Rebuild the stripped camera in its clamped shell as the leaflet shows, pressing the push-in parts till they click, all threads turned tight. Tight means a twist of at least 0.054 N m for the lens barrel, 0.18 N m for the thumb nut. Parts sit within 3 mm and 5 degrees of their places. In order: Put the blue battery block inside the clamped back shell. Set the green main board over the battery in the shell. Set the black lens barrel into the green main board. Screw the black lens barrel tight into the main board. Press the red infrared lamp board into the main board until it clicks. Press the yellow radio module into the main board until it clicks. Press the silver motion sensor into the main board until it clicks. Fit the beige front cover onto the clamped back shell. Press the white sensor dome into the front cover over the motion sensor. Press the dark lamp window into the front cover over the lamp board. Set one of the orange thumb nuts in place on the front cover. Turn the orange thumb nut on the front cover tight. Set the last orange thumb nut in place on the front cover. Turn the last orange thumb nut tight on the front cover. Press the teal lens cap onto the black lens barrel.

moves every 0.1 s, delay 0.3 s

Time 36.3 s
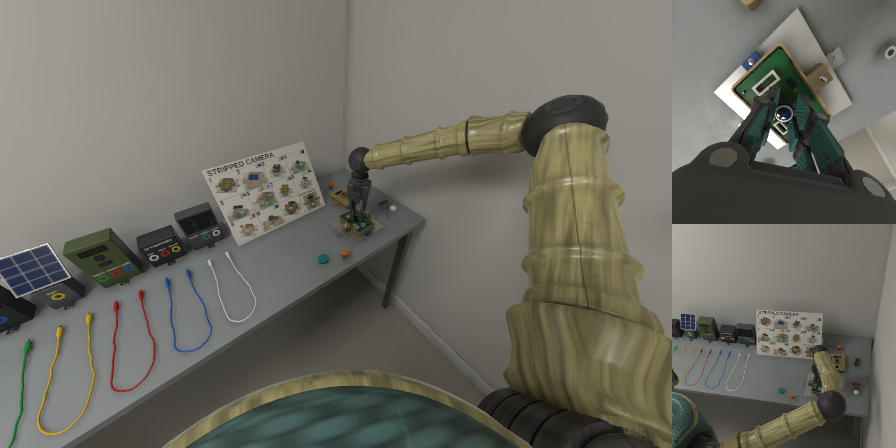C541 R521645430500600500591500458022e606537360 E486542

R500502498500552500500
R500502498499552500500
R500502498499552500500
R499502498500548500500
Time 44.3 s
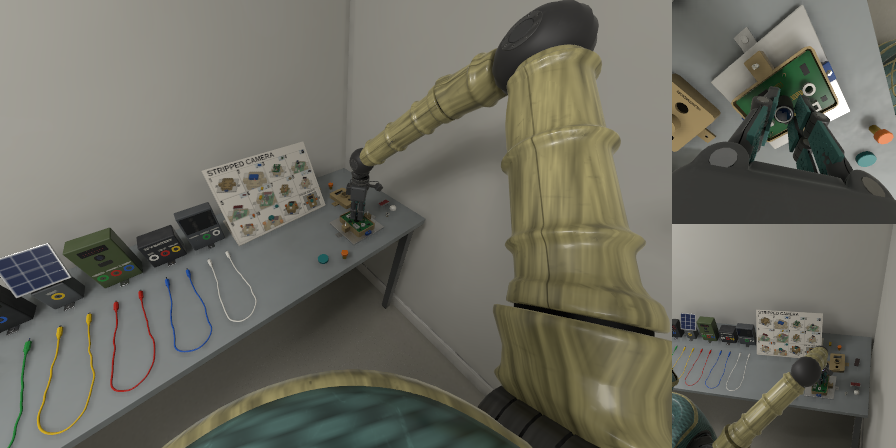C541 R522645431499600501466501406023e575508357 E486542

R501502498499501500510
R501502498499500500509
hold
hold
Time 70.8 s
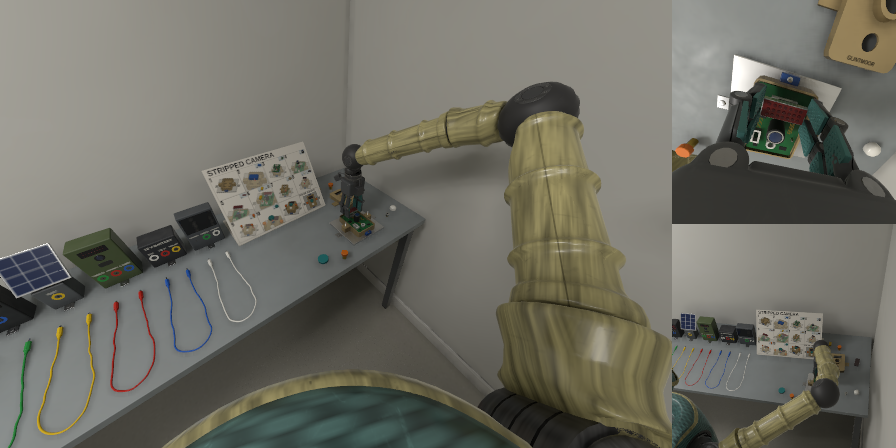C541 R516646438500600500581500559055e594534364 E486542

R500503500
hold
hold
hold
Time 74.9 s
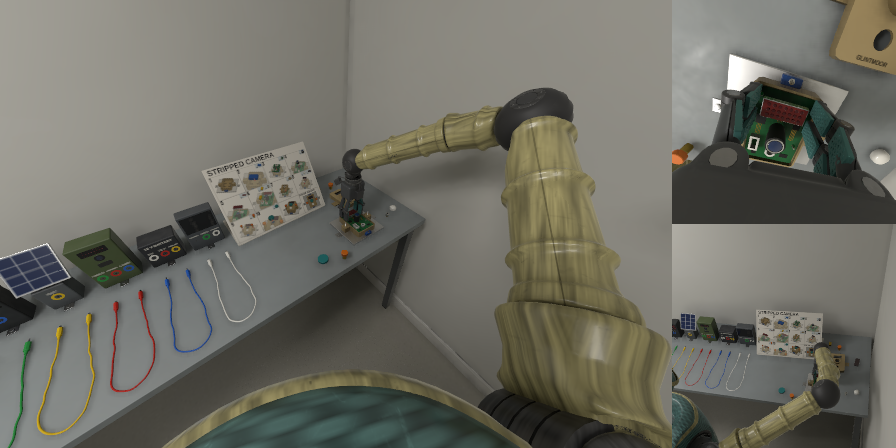C541 R516650438500600500581500559065e594536365 E486542

R499467501501500500500
R499456505502500501485
R494459520505500503500
R489471536507500505500
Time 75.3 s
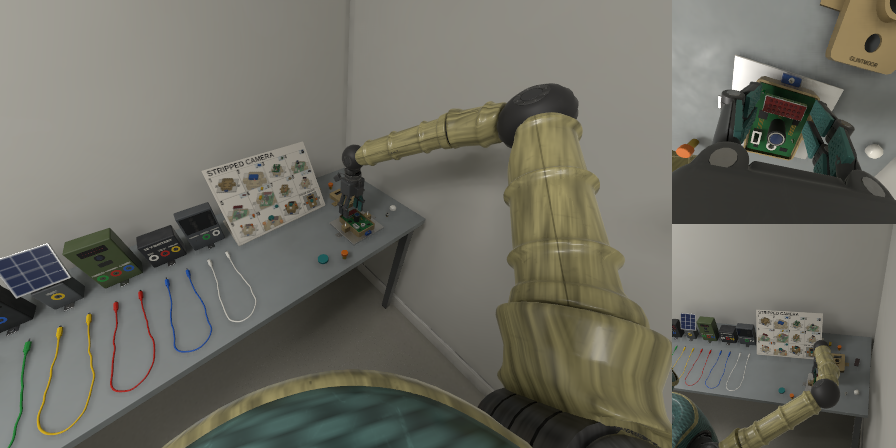C541 R516645438500600500581500559065e594534364 E486542

R484482547509500507500
R483489550511501508500
R482490551512501509500
R483490551512500508500e484512510
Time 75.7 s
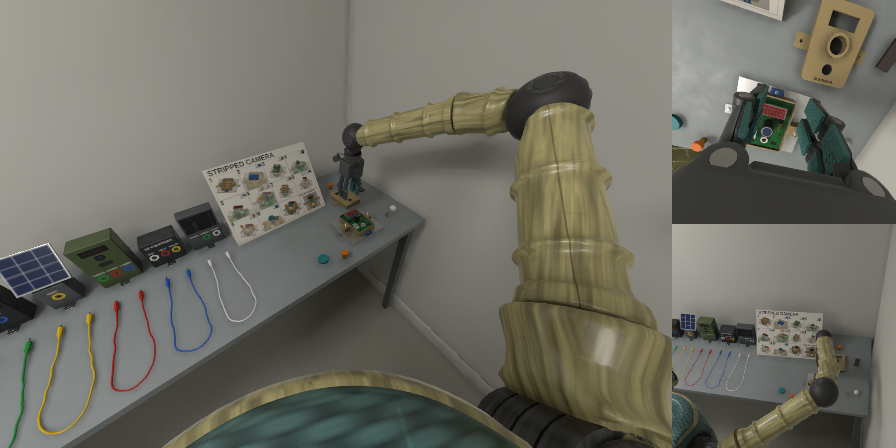C541 R512629449494599508581500559050e594529362 E486542

R483490552512500508500
R482491552513501509500
R483491552513501509500
R483490551512501508500
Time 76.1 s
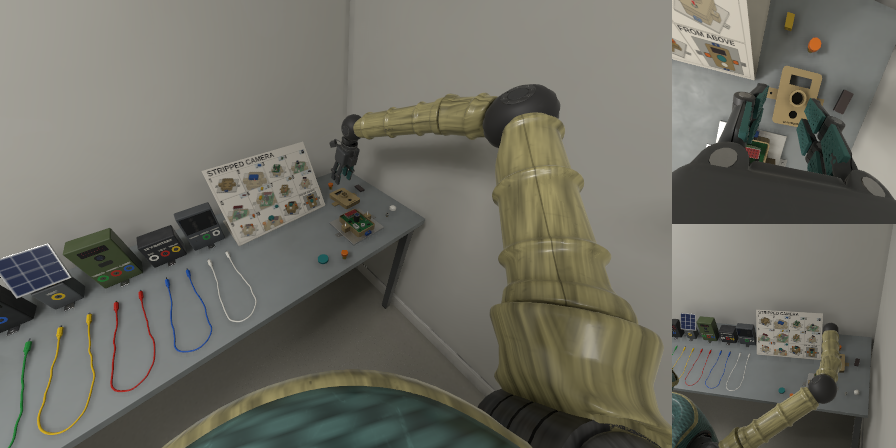C541 R505624472482595524581500559050e588535366 E486542

R484491546511500507500
R486493539510500506500
R490495528508501505500
R494497517506501503500
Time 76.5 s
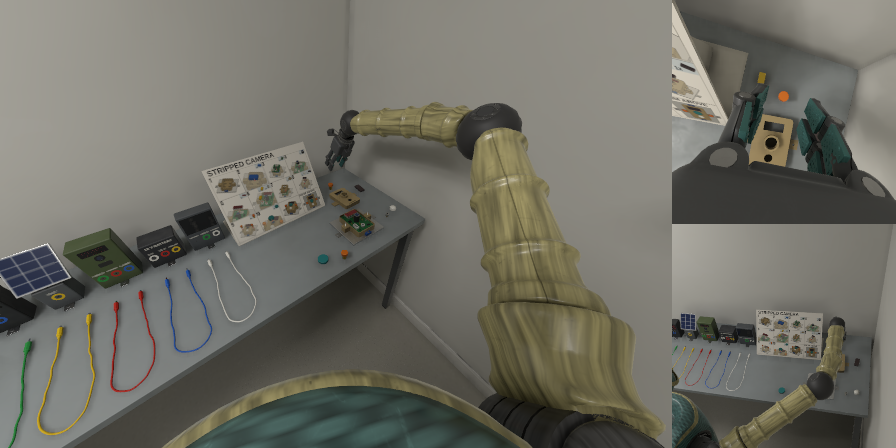C541 R498620494471587539582501558050e579544371 E486542

R497498507
R498499502
hold
hold
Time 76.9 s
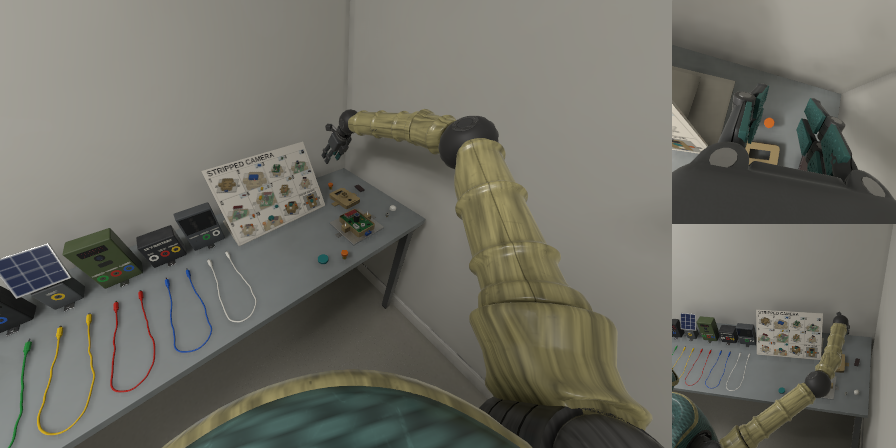C541 R494618505467581548582500558050e573550374 E486542

hold
R501499499
hold
hold
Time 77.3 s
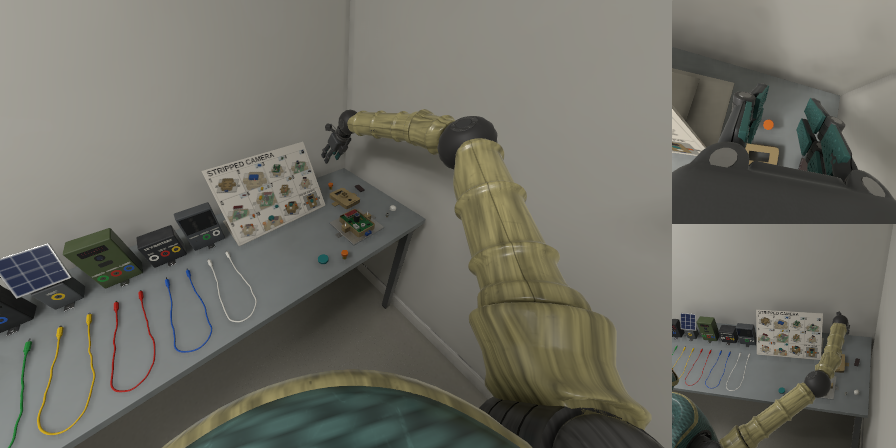C541 R494618505467581548582500557050e572551374 E486542

hold
R496494498500500501540
R493489495500500501540
R493487494500500500540
R494489495500500499537
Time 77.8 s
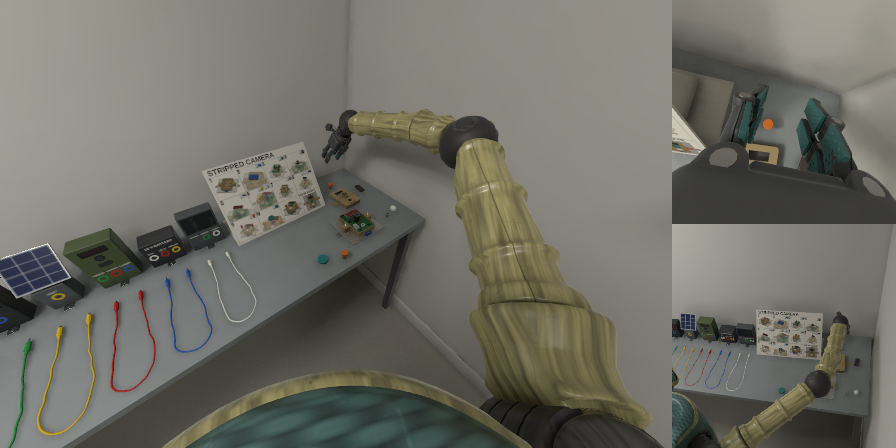C541 R494618505467581548582500557050e573550374 E486542

R496494497
hold
hold
hold
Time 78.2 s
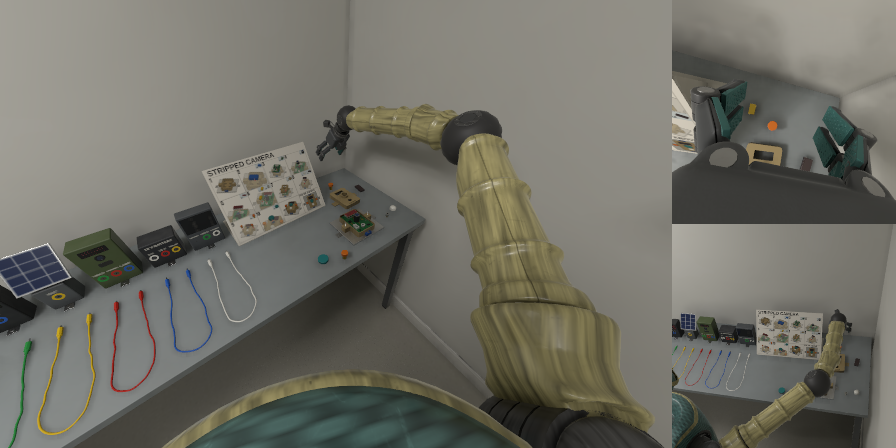C541 R492614503466581548582500557095e573547374 E486542

hold
hold
hold
R499500499
R500500496 B503500501
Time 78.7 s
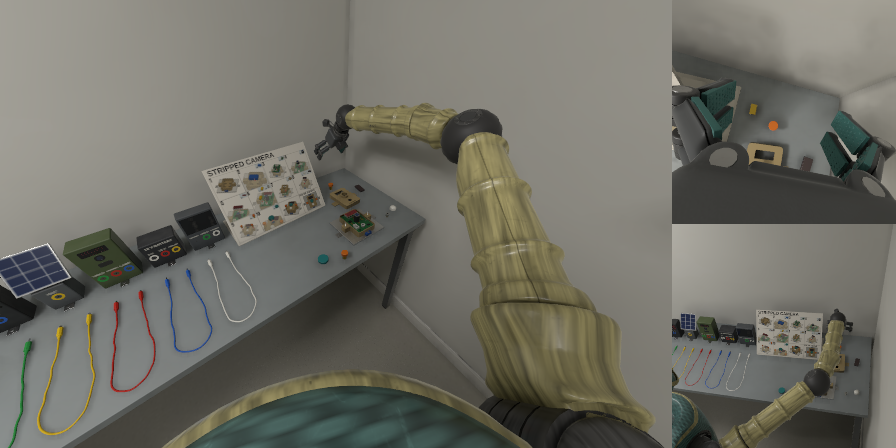C541 R491613503467581548582500557112e572547374 E486542

R501499494 B506500500
R501500493 B508500500
R502500490 B510500500
R502498488 B512500500
R502500487e510490495 B513500500
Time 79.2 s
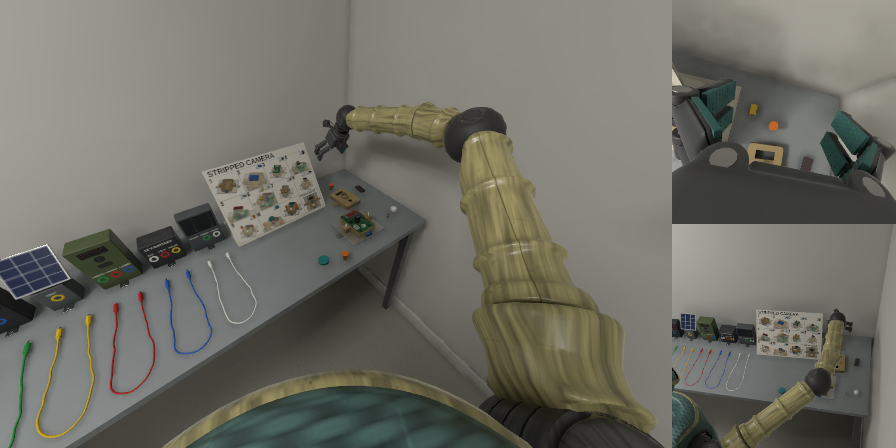C541 R492613502467581548582500557112e574546373 E486542

R503501487e510489494 B514500500
R503499486 B515500500
R503500487 B514500500
R503499488 B513500500
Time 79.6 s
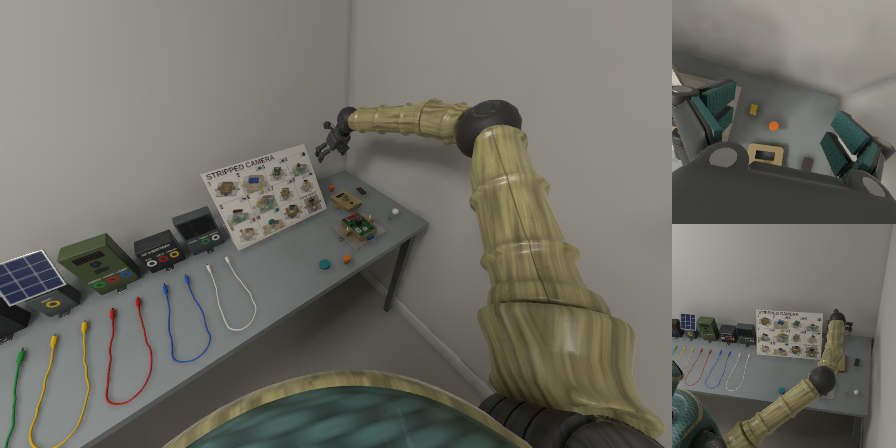C541 R493613497467581548582499557112e578542371 E486542

R503499489 B511500500
R501499491 B509500500
R500499493 B507500500
R500499496
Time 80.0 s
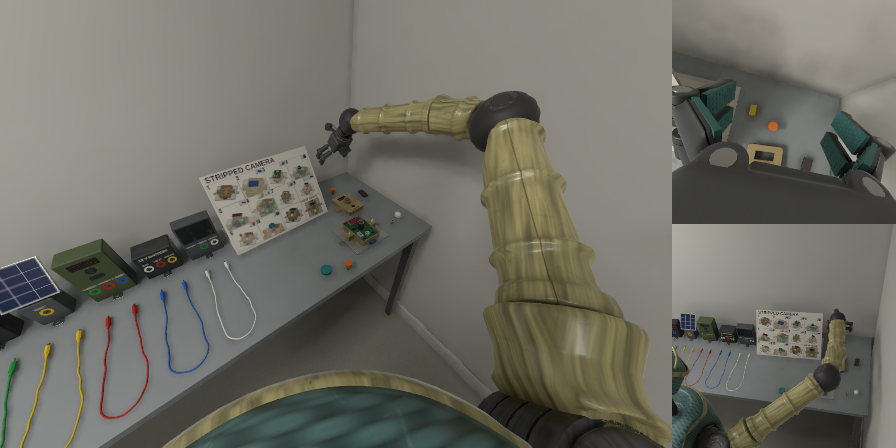C541 R494613491467581548582500557112e583538368 E486542

hold
hold
hold
hold
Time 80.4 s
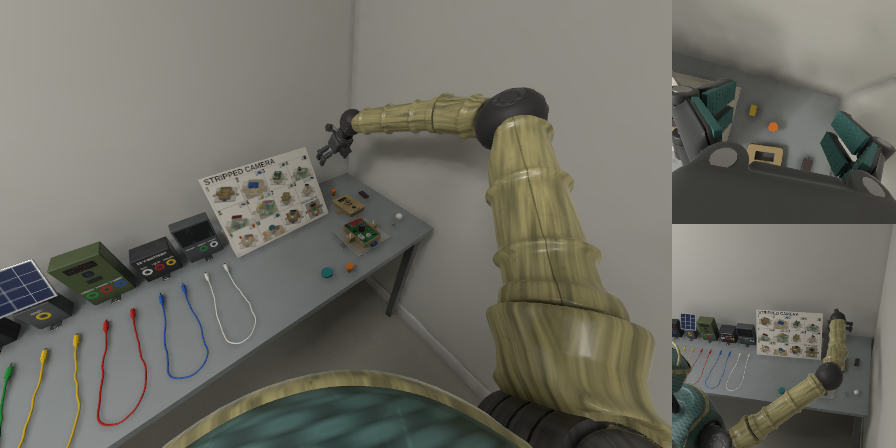C541 R495613488467581548582500557112e585536367 E486542

R499503500498500499460
R497506499495499497460
R495513499491498495460
R493519498487498493460
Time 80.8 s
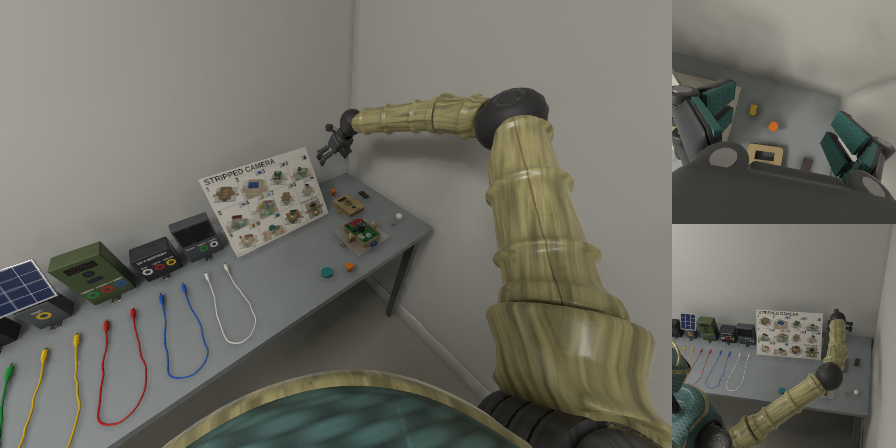C541 R495613488467581548582500557112e585536368 E486542

R493522498485498491460
R492521498485497491472
R492521497485497491500
R492522498485497491500
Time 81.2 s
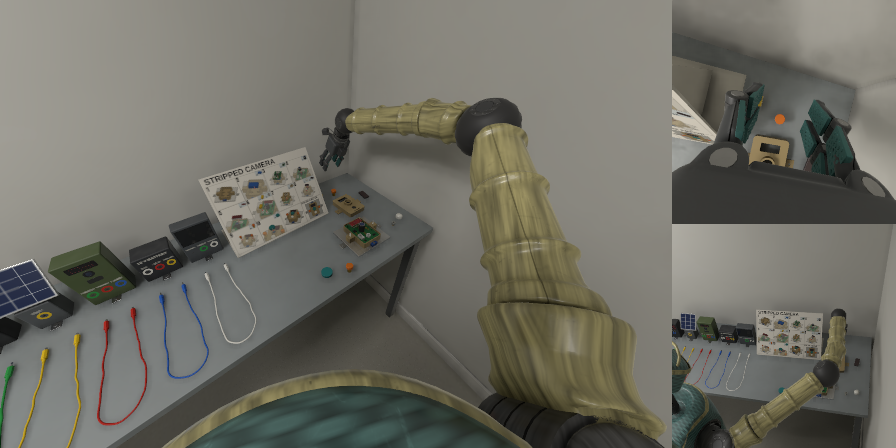C541 R493620488473590533580502559057e578541371 E486542

R492522498485496490500
R492524497486496490500
R488530494490498492500
R486535491493499495500
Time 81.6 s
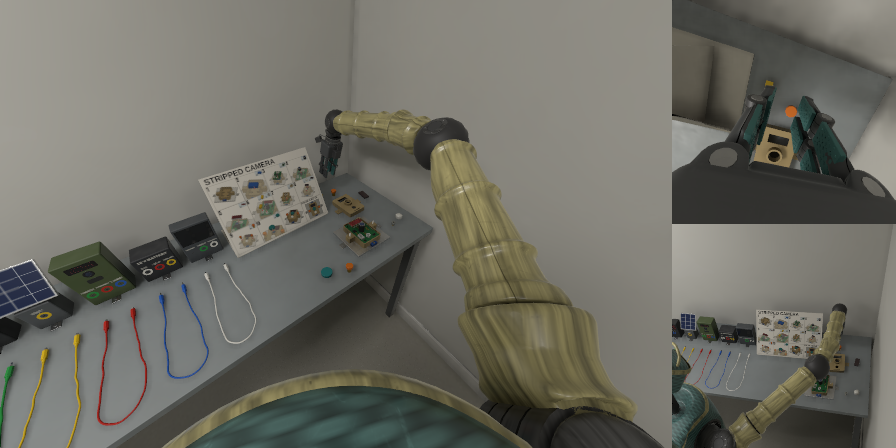C541 R489629487484598510578506563032e559552376 E486542

R489530491
R493521494
R497512496
R498507498
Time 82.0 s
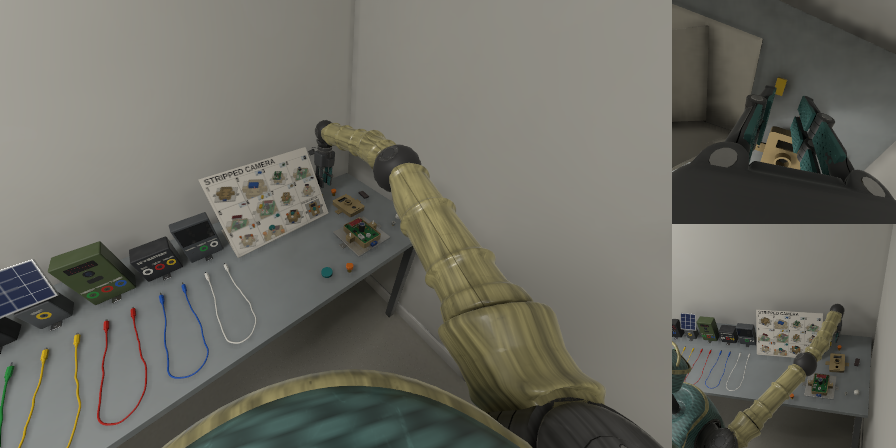C541 R484643484493600495576509564032e537568378 E486542

R499503500
hold
hold
hold
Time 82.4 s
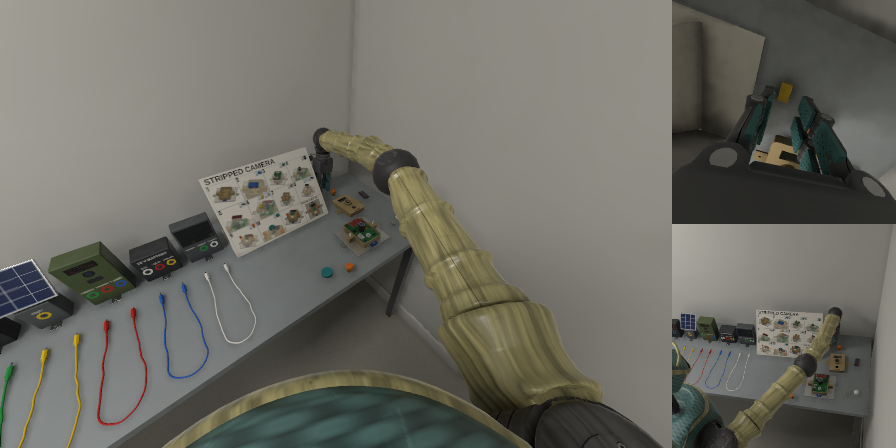C541 R483648483494600495576508564032e537570378 E486542

hold
hold
R500499500
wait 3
R500505498
R499511497500501499500
R498515498
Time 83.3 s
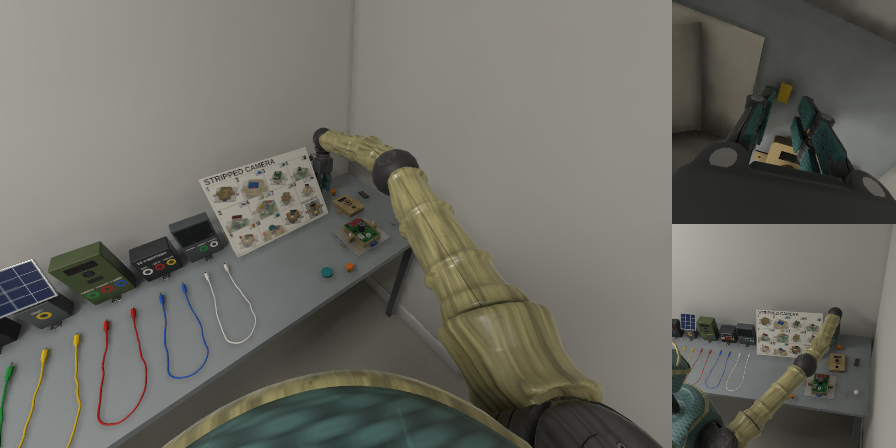C541 R483648483494600495576508564032e537570378 E486542

R498516498
R499513498
R500508499
hold
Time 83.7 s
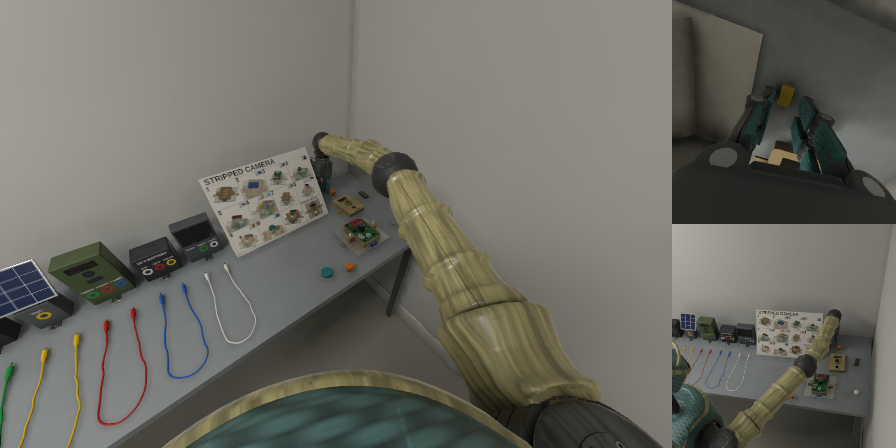C541 R482653482494600495577507564032e536572378 E486542

hold
hold
hold
R500500500500500500475
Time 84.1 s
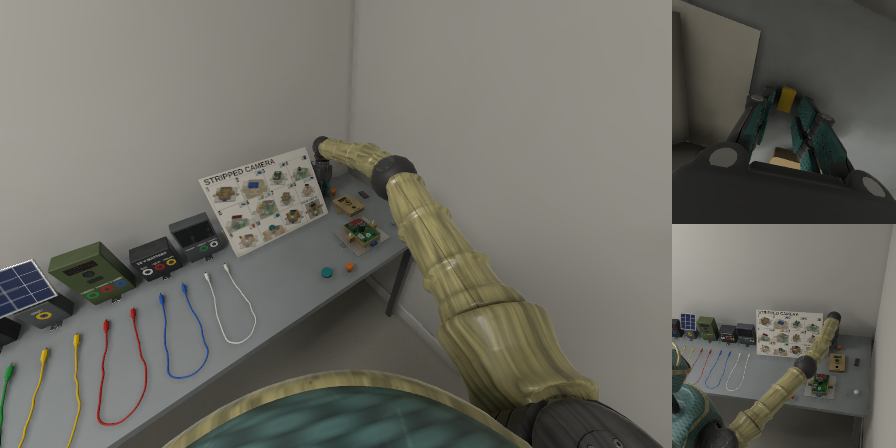C541 R482656482494600495577507564032e536574378 E486542

hold
hold
hold
hold
hold
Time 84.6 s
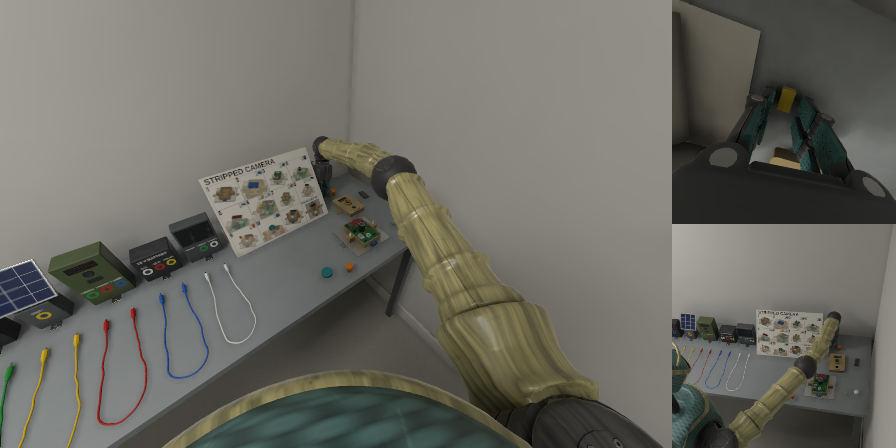C541 R482656482494600495577508564032e536574378 E486542

hold
hold
R500492500
R502483501
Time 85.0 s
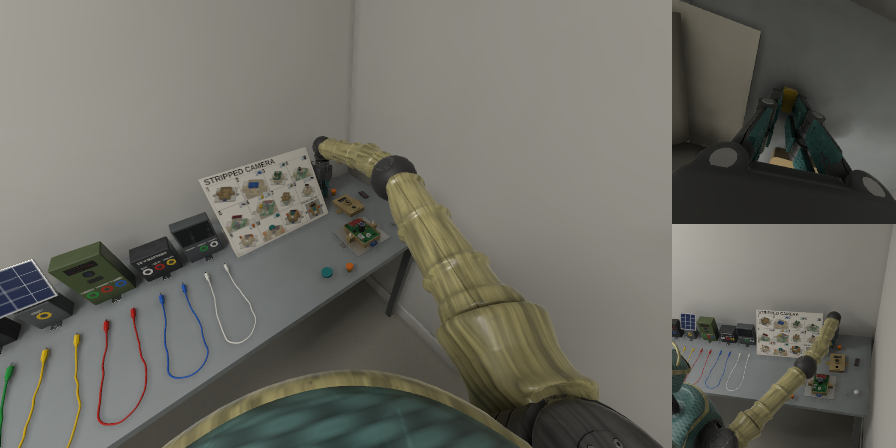C541 R482656482494600495577507564015e536574378 E486542

R506469500501501500500
R512460497501502499500
R522459490502503497500e534454498
R529467480503504496500
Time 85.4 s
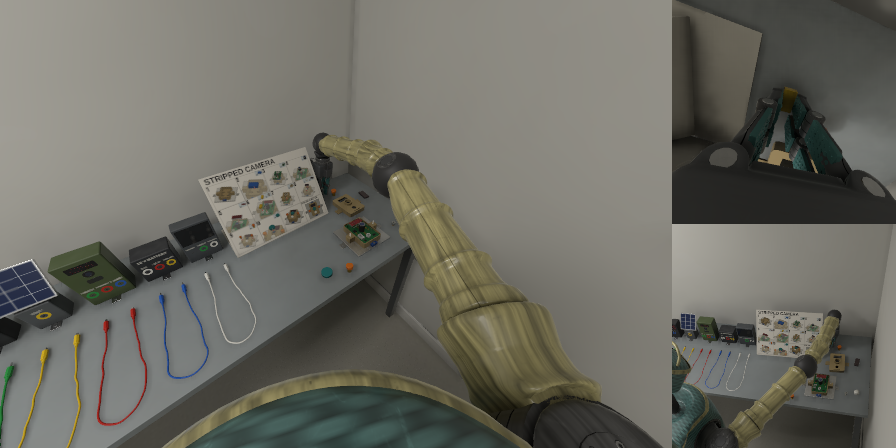C541 R483651482495600495577507563015e537572378 E486542

R530479468502503497500
R526489459501501498500
R523496454
R521499452
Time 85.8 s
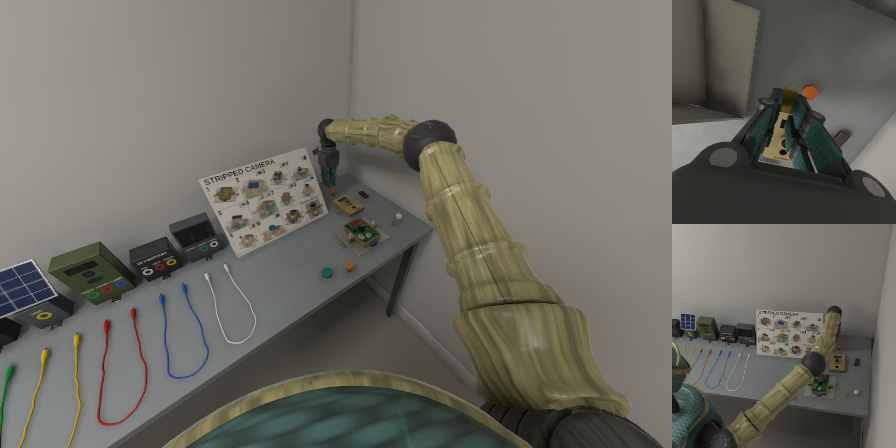C541 R493636476499600500580501560015e553553377 E486542

R520499451
R520500452
R520500452
R520500453
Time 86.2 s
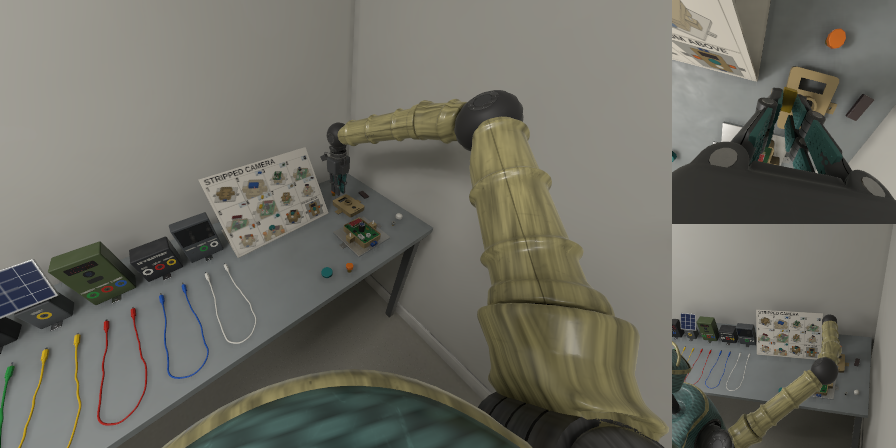C541 R502634458500600501581499559015e576538370 E486542

R520500453
R520499453
R521500452
R520500452
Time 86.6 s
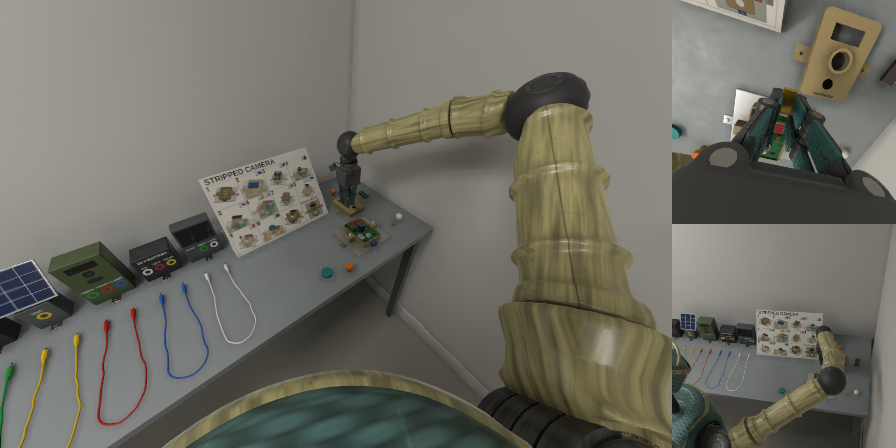C541 R511634437500600501581499559015e594529362 E486542

R520500454
R519502457
R513512470e516498489
R506521484
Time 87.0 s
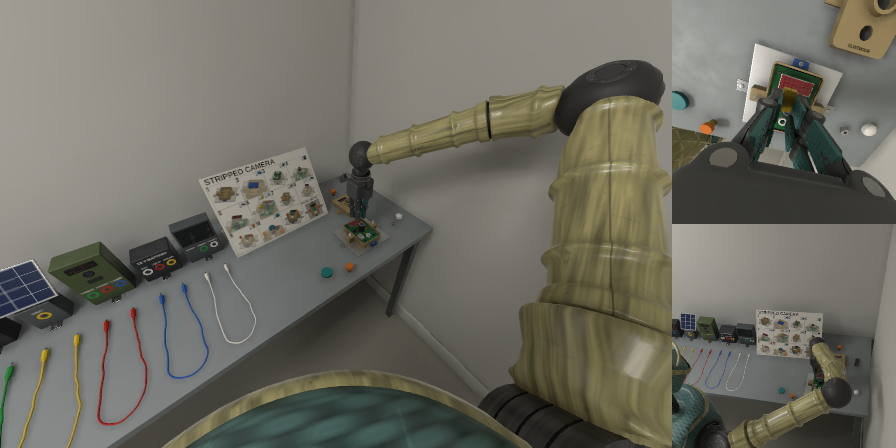C541 R521634414500600501581500559015e609524353 E486542

R502521495
R500515499
R500509500
R500507500
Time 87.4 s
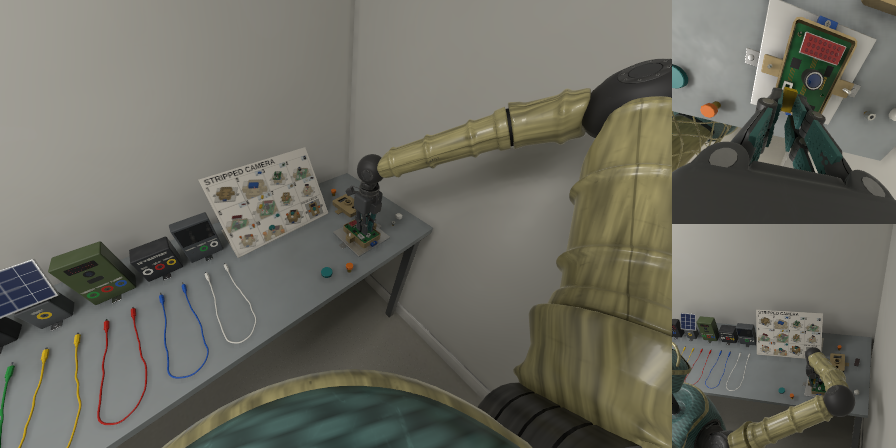C541 R526639403500600500581500559015e617524348 E486542

R499505500
hold
hold
hold
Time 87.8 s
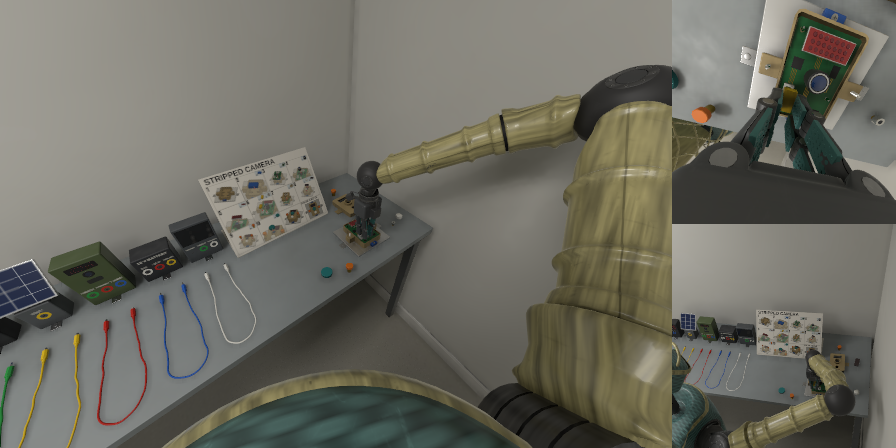C541 R526644402500600500581500559015e616526350 E486542

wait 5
R500503500
R500506500500501500500
R500506500
R500505499
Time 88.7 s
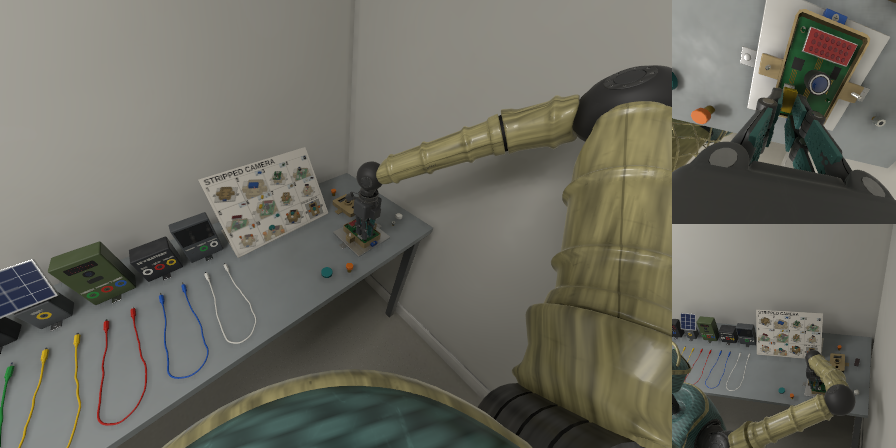C541 R526644402500600500581500559015e616526350 E486542

R500505499
R500505500
hold
R500504500
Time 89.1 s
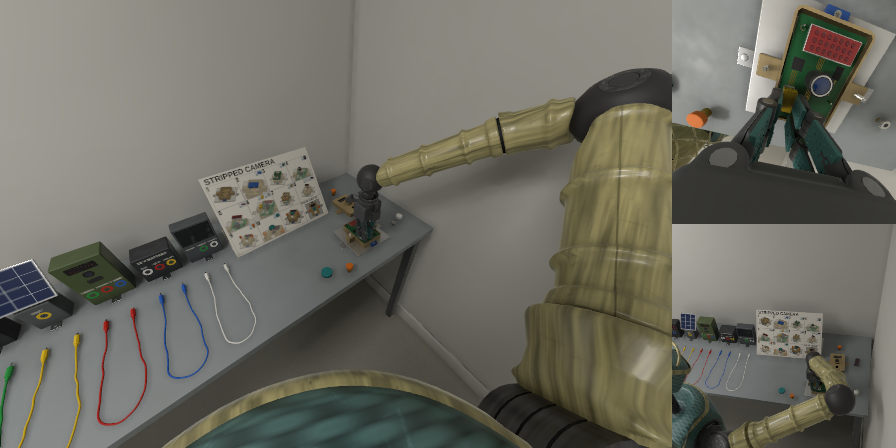C541 R526647402500600500581500559015e615527351 E486542

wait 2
R500508500
R500511500
R500511499
hold
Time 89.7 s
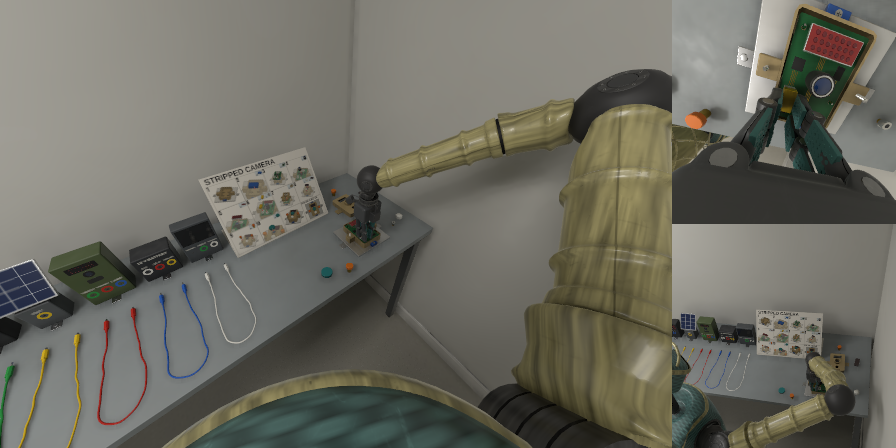C541 R526648403500600500581500558015e615527351 E486542

hold
hold
R500512500
R500515500
R500516500
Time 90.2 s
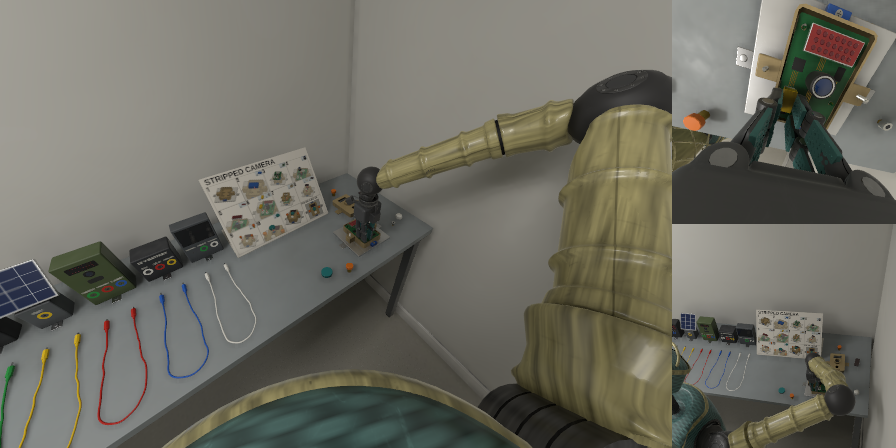C541 R526648403500600501581500558015e615527351 E486542

R500516499
R500517499
hold
hold
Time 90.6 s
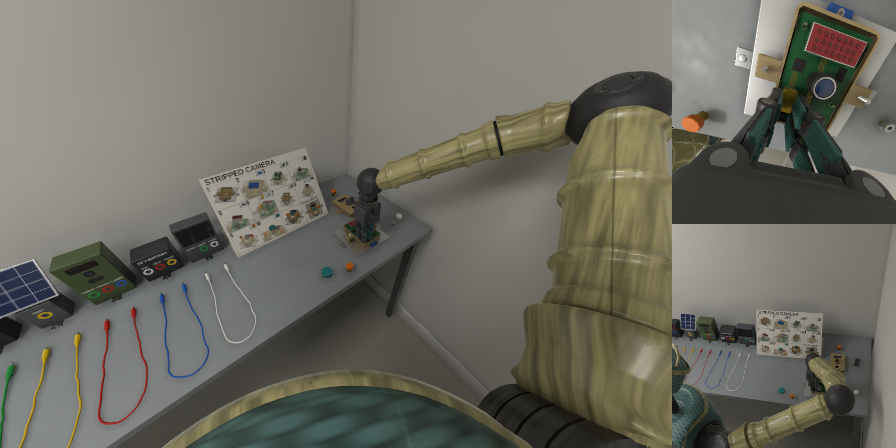C541 R526649403500600501581500558015e615528352 E486542

R500511500
R500506500
R500501499
R500496499
R500495499
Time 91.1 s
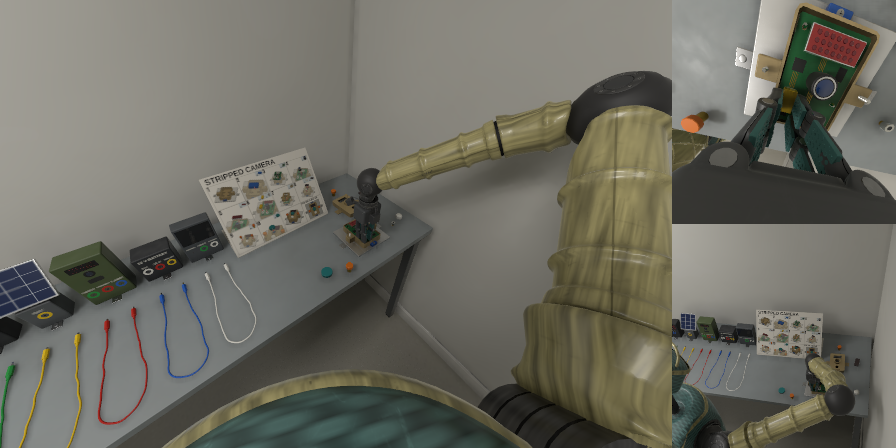C541 R526649403499600502581499558015e615528352 E486542

hold
hold
hold
R500499499
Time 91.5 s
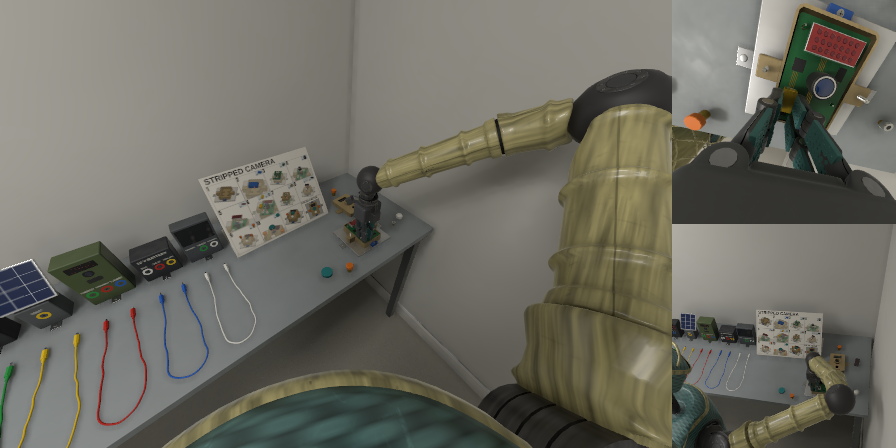C541 R526648402500600500581500558015e615527351 E486542

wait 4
R500502499
R500503499
R500502499
R500501499500500500510
R500500499500500500508
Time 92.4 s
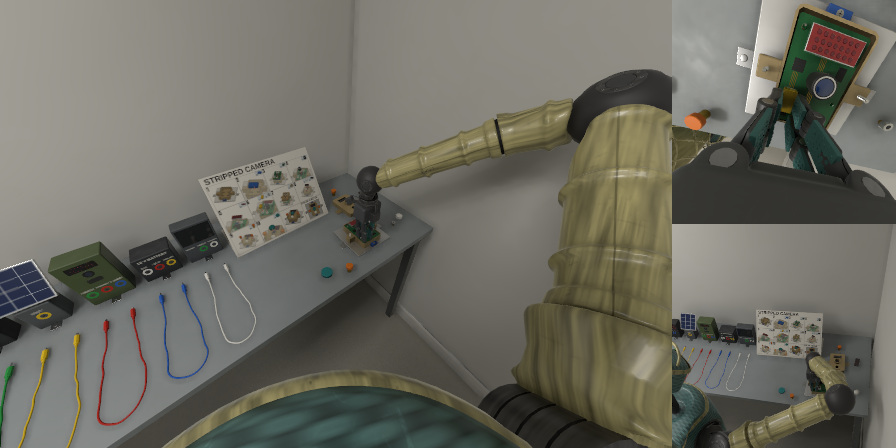C541 R526648402500600500581500559015e615527351 E486542

R500500500
hold
R499499500
R499492500
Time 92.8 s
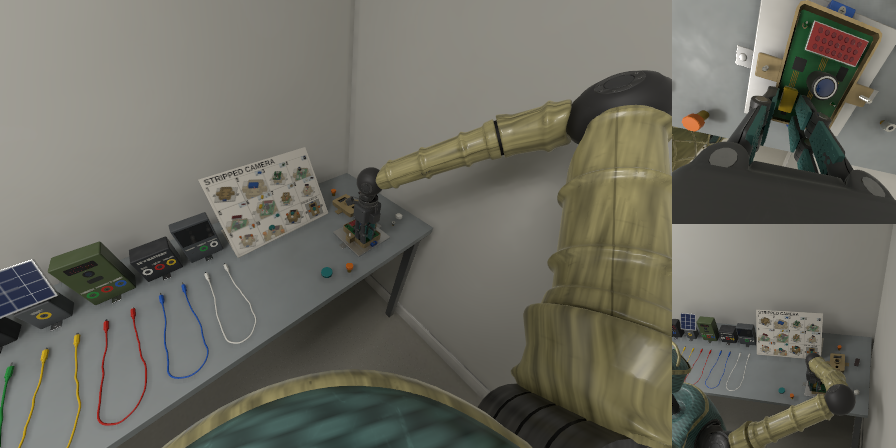C541 R526649402500600500581500558023e615527351 E486542

R500483500
R501468500
R502459501500502500517
R507466505503507502500
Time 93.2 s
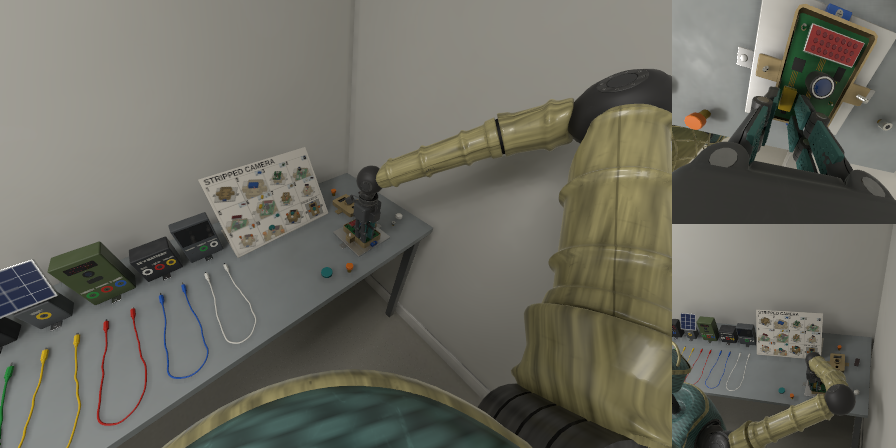C541 R526647402500600500581500559023e615527351 E486542

R512481511505513503500
R516493514506516504500
R516500515507516504500
R515502513508515503500
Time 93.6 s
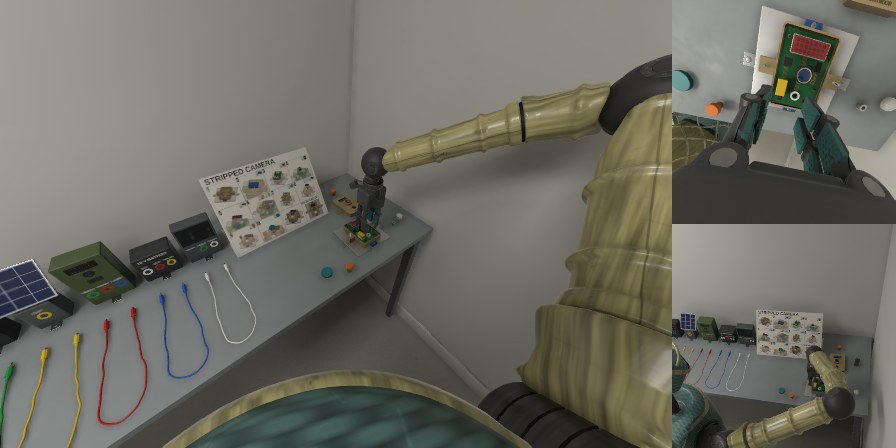C541 R528633404499600502584500555040e620521345 E486542

R516502513508516502500
R516502514508516502500
R516503514508516502500
R516502514508516501500
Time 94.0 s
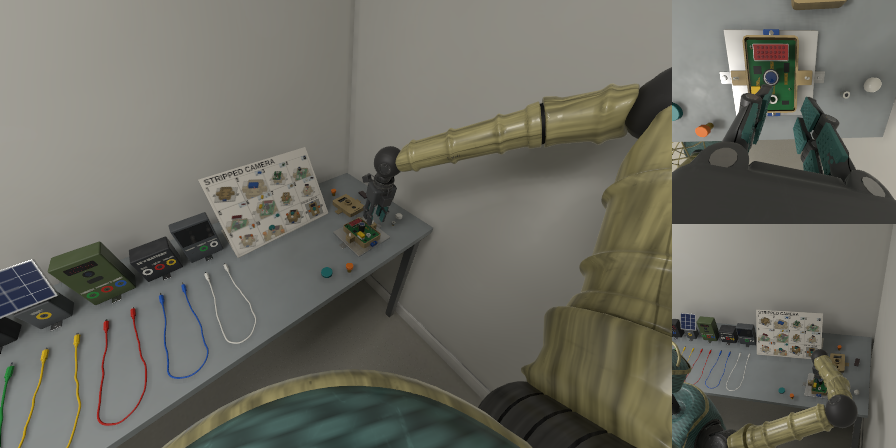C541 R536632411495599515595500530040e626521340 E486542

R516502514509516500500
R516502513509516499500
R515502513508516499500
R516502514508516499500
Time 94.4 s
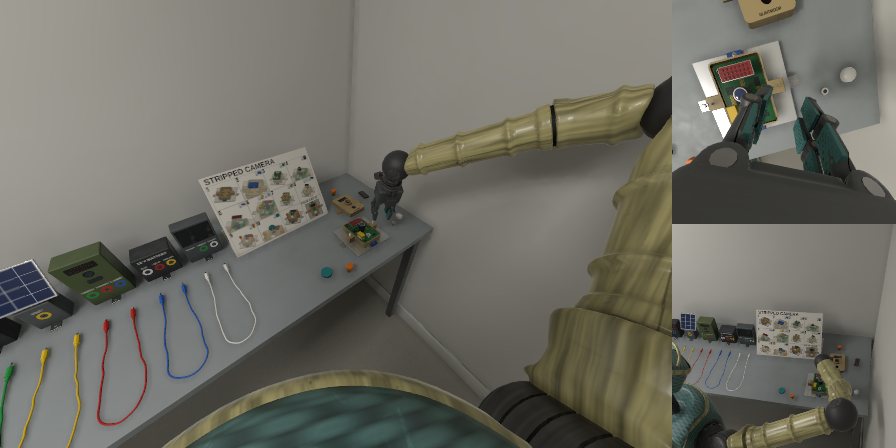C541 R542633416497596526600501509040e629520337 E486542

R516502514508515499500
R517502514508516498500
R517502514508516497500
R516502513508516497500
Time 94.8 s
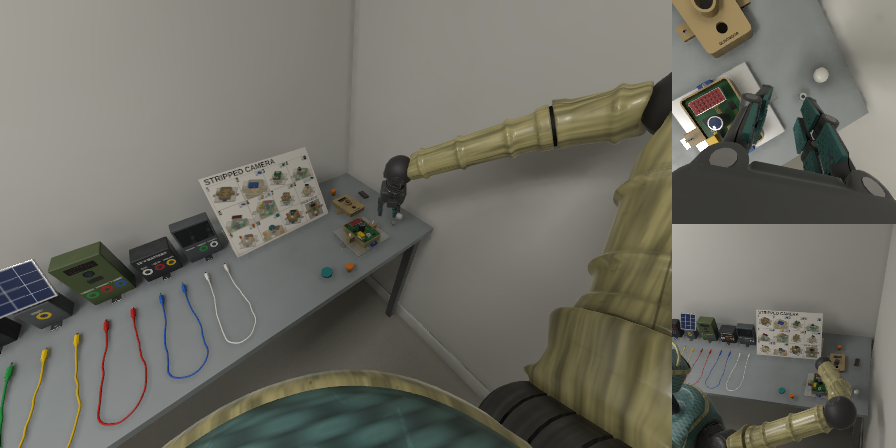C541 R551634423507592539598500481040e628519337 E486542

R516503513508516497500
R515508512507514496500
R512513510505512496500
R506517505503507498500
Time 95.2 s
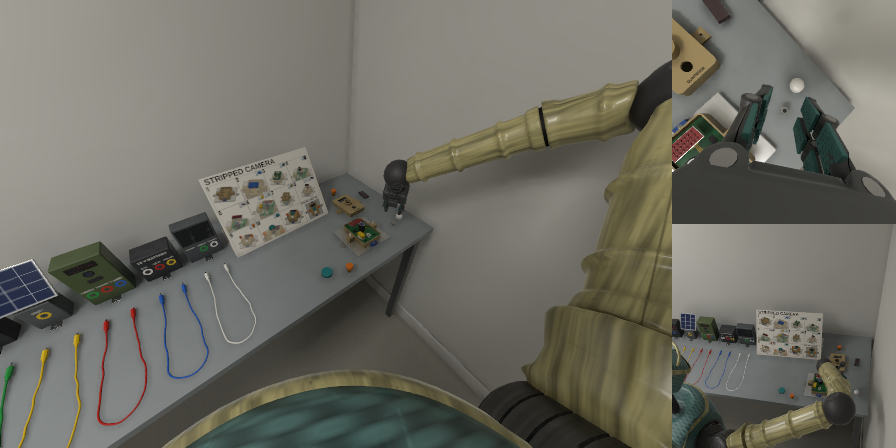C541 R558635429519587546592500461040e625518339 E486542

R502518502
R500514499
R499507499
R499503499
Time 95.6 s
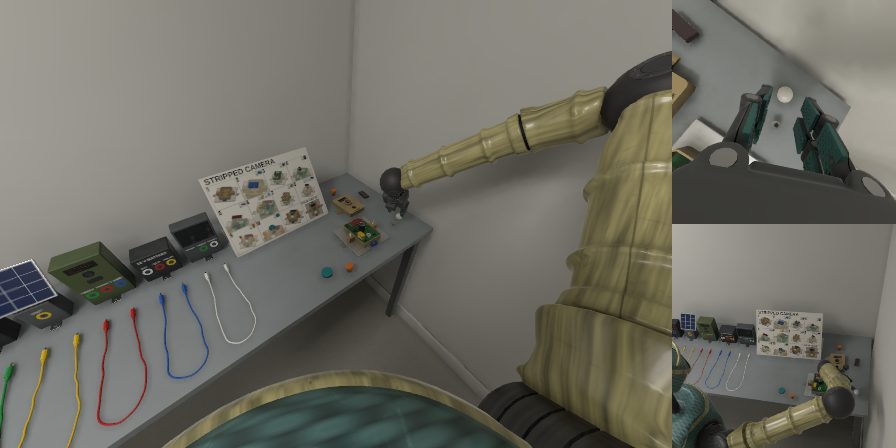C541 R563641433531582548584500446040e620520344 E486542

hold
hold
R500499500
R500500500
